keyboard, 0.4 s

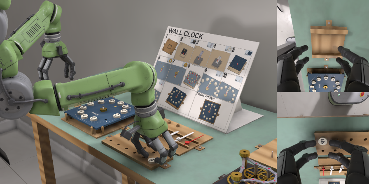R 17 576 1017, 14 98 12, -65 0 76, 29, tips 18 -23 130, 18 22 131, -18 21 130, -18 -22 130. L -340 494 1521, 0 100 0, 76 0 65, 80, tips 18 48 147, 18 -48 147, -18 -48 146, -18 48 146. Base. Camera 588, -2 35 94, 100 6 0

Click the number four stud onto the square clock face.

R> f3 w1
